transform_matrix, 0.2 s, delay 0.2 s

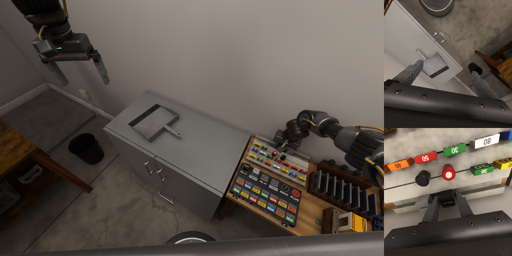R 575 -501 39, 18 -12 -98, 55 83 0, 38. L 552 288 507, 0 0 -100, 0 100 0, 110. Base. Camera 126 -4 806, 62 -3 -79, -5 -100 0
right matrix: -0.813 0.553 0.184 0.575 0.539 0.833 -0.124 -0.501 -0.221 -0.002 -0.975 0.039; gripper: 0.038
left matrix: -1.000 0.000 -0.001 0.552 0.000 1.000 0.000 0.288 0.001 0.000 -1.000 0.507; gripper: 0.110
base: 0.000 0.000 0.000

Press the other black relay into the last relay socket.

right matrix: -0.812 0.553 0.186 0.574 0.539 0.833 -0.125 -0.501 -0.224 -0.001 -0.975 0.037; gripper: 0.000
left matrix: -1.000 -0.001 -0.001 0.552 -0.001 1.000 0.000 0.288 0.001 0.000 -1.000 0.507
